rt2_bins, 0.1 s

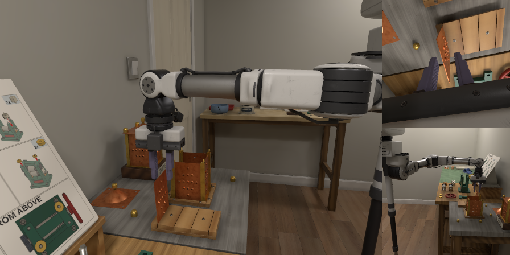R 776 241 930, 0 0 -100, -100 0 0, 28. Base. Camera 557 794 1188, 24 -94 -23, -97 -24 -2

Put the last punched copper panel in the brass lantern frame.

0 128 128 128 128 128 128 254 128 128 128
